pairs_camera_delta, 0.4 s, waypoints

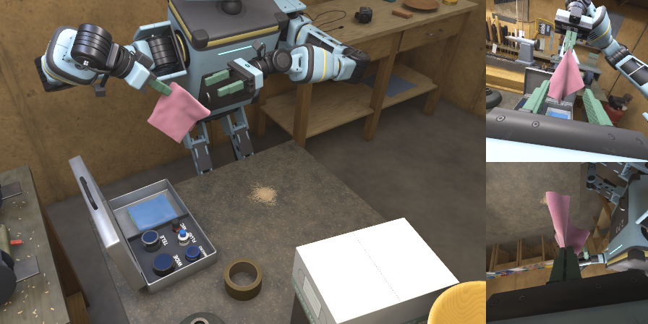R -193 -180 972, 59 29 75, -55 -54 64, 2. L -74 -206 1066, -83 42 -37, -55 -53 64, 59. Base. Camera 930, 0 -76 -65

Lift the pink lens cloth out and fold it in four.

R: position x=+1 y=+1 z=+3 rotation rx=+0.0 ry=-2.0 rz=-1.7 grip=+1 | L: position x=+6 y=+1 z=+4 rotation rx=+2.8 ry=+1.4 rz=+3.0 grip=-7 | base forward=+0 left=+0 turn_left=+0.0
